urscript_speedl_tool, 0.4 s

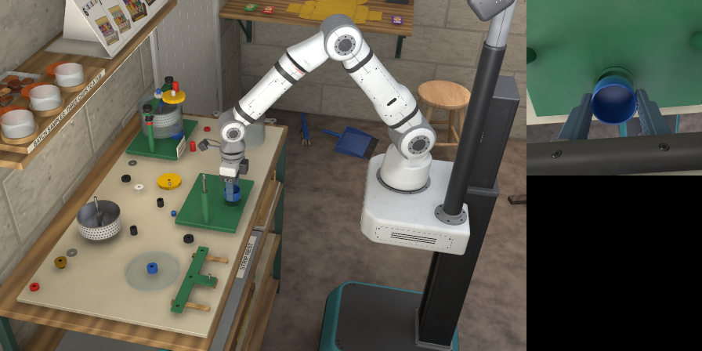R -77 1093 1385, -1 100 0, 22 0 98, 47. Base. Camera 1166, 1 60 80, 100 -1 0

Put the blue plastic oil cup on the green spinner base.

speedl(in_tool([-0.001, 0.003, 0.044, 0.00, 0.00, 0.00]), a=5)
rq_move(160)
set_base([0.000, 0.000, 0.000])
